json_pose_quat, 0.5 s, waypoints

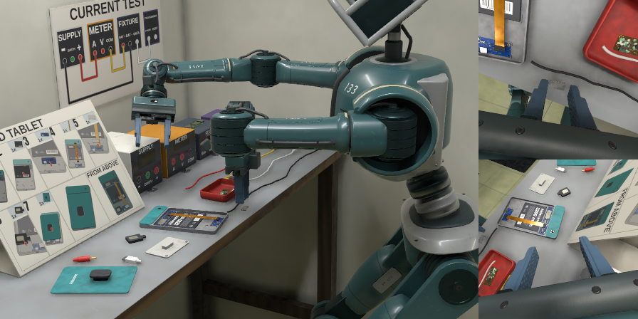R 607 -124 153, -8 72 -69, 96 24 14, 60. L 376 -64 34, 0 1 -100, -20 -98 -1, 30. Base. Camera 195 1616 704, 10 -94 -32, -99 -10 -3
{"right": {"position": [0.607, -0.124, 0.153], "rotation": [0.266, -0.545, -0.741, -0.288], "gripper": 0.060}, "left": {"position": [0.376, -0.064, 0.034], "rotation": [0.003, -0.995, 0.103, 0.001], "gripper": 0.030}, "base": [0.000, 0.000, 0.000]}

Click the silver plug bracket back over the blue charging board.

{"left": {"position": [0.378, -0.064, 0.013], "rotation": [0.003, -0.995, 0.098, 0.001]}}
